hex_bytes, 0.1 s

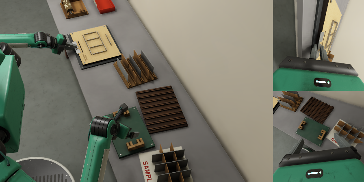R -38 1172 842, 34 77 54, 85 0 -53, 110. L -353 1370 1561, 79 53 31, 49 -85 20, 12. Base. Camera 1399, 1 75 67, 100 -1 0

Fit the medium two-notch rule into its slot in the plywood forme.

8008008008008008000058007FF8007F47FF804E2B800800800
